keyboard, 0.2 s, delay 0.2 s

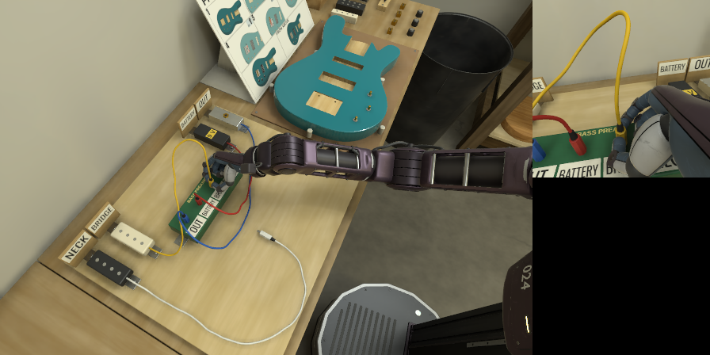R -121 612 345, -57 70 -43, -60 -1 80, 2, tips 13 29 90, 16 48 92, 5 38 53, -9 36 47, -18 35 43. Base. Camera 656, 1 86 51, 100 -1 0

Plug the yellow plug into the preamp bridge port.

> a1 x2
